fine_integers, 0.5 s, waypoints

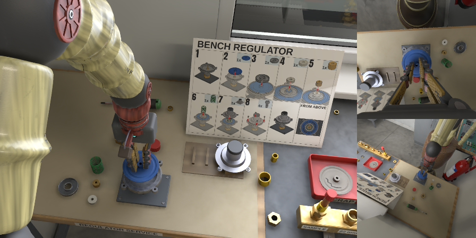R 445 -54 145, 0 0 -100, 6 100 0, 15. Camera -37 -179 950, 61 4 -79, 7 -100 1
44517,-5364,14517,950,31353,3,1549

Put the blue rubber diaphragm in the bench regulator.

44465,-5407,14248,989,31360,5,951
